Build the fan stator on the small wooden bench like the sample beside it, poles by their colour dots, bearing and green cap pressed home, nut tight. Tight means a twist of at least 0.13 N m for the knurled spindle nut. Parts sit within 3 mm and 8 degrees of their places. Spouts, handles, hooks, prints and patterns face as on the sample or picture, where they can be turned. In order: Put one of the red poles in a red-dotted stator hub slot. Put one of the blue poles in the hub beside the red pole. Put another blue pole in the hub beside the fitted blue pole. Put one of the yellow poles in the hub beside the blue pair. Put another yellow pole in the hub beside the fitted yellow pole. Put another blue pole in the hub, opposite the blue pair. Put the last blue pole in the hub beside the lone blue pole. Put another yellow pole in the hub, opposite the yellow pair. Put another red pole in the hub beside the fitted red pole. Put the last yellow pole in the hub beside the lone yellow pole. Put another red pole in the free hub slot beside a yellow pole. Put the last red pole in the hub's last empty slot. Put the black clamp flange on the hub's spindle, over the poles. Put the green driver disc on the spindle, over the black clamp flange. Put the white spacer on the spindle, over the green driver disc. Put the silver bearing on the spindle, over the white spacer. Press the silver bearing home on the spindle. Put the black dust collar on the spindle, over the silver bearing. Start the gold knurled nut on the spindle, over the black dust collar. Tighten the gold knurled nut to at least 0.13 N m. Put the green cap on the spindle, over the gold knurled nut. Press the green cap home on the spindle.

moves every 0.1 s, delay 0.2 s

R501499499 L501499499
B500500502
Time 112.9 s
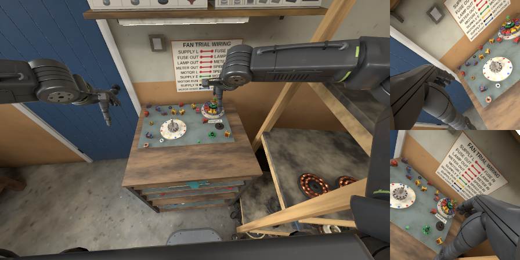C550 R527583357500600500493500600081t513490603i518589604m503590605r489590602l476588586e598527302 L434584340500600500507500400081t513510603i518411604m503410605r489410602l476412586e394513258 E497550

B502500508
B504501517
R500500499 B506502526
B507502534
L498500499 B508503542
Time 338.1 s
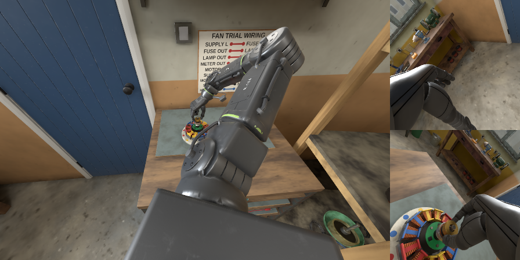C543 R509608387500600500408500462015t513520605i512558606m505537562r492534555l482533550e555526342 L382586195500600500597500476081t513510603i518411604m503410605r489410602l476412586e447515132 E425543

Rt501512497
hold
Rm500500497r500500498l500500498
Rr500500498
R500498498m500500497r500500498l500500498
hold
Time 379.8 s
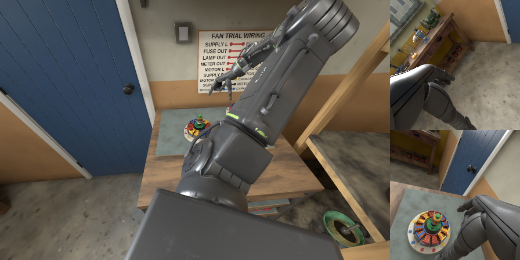C543 R534579393489597476409499541061t512489603i513589604m505537562r492534555l482533550e559511328 L382586195500600500597500476081t513510603i518411604m503410605r489410602l476412586e447515132 E425543

R502500499
hold
hold
hold
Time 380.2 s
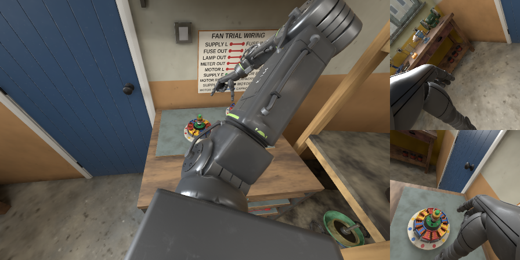C543 R536580393488597477410500543061t512489603i513589604m505537562r492534555l482533550e560511328 L382586195500600500597500476081t513510603i518411604m503410605r489410602l476412586e447515132 E425543

hold
hold
hold
hold
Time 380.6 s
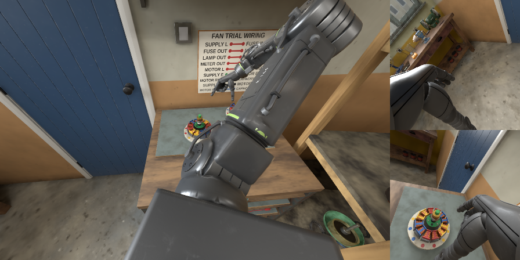C543 R537580393489597477410500543061t512489603i513589604m505537562r492534555l482533550e560511328 L382586195500600500597500476081t513510603i518411604m503410605r489410602l476412586e447515132 E425543

hold
hold
hold
hold
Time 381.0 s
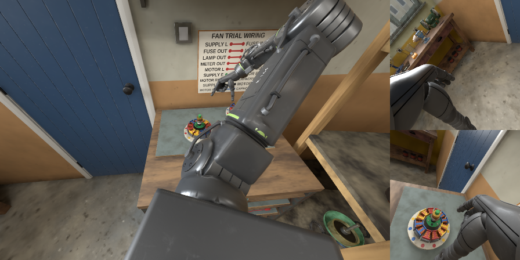C543 R537580393489597477410500543061t512489603i513589604m505537562r492534555l482533550e560511328 L382586195500600500597500476081t513510603i518411604m503410605r489410602l476412586e447515132 E425543

done
